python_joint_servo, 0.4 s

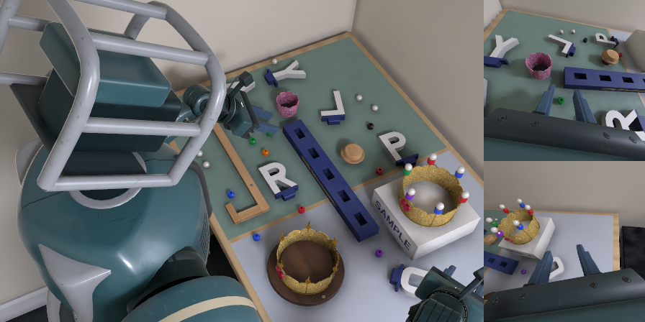R joints 20 41 -24 107 -138 52 7, 559 -219 140, 73 35 -59, 42 -91 -1, 47. L joints -12 10 19 114 -146 57 -25, 452 339 47, 78 -11 -62, -15 -99 -1, 35. Torso joints 441. Base. Camera -2 -488 1145, 25 55 -80, 90 -43 -1
right.servo_j([0.346, 0.723, -0.424, 1.873, -2.411, 0.904, 0.121])
right.gripper.move(0.047)
left.servo_j([-0.212, 0.176, 0.335, 1.994, -2.548, 0.998, -0.444])
left.gripper.move(0.035)
torso.move(0.441)
base.move(0.000, 0.000, 0.000)

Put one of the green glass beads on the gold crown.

right.servo_j([0.346, 0.723, -0.423, 1.874, -2.410, 0.904, 0.120])
left.servo_j([-0.228, 0.171, 0.326, 1.936, -2.530, 0.930, -0.484])
